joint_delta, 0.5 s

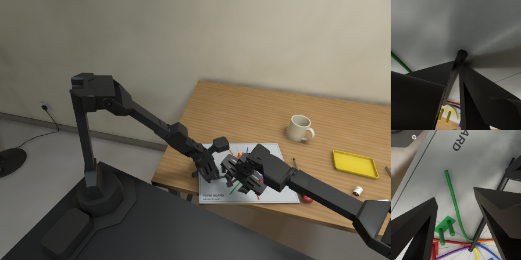R joints 69 48 54 -4 65 84, 291 88 859, 14 19 -97, 23 95 22, 35. L joints 45 12 133 71 11 -70, 318 162 828, 24 -50 -83, 75 64 -16, 7. Camera -133 36 1511, 65 31 -69, 44 -90 0

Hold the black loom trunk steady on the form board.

R501529508495462511481 L500500500500500500493
